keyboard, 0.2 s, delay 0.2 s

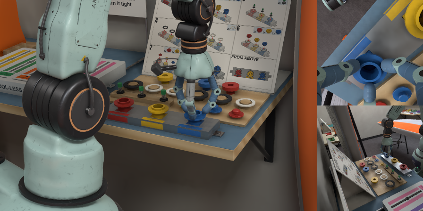R 64 527 1153, 0 100 0, 26 0 97, 35, tips 0 -24 146, 22 13 146, -23 12 146. Camera 1431, -2 41 91, 100 4 0

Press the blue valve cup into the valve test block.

> a12 r14 w22 z9 thumb 0 -2 0 index 3 3 0 middle -3 2 0
